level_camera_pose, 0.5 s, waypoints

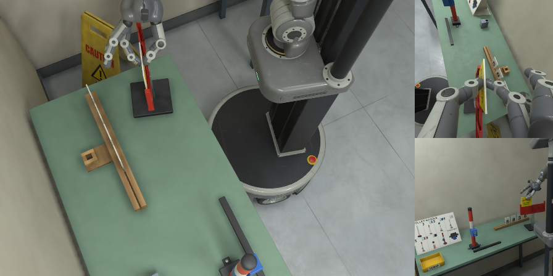R -159 963 658, -5 78 -62, -99 -13 -9, 0, tips 0 -11 175, 30 94 176, 0 9 177, -30 95 176. Base. Camera 1310, 2 92 40, 100 -2 0
R460741414495578438401487491000t500500500i500500500m500500500r500500500 B500500500

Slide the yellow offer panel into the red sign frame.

R460743415496578438401487491000t500529483m500456468
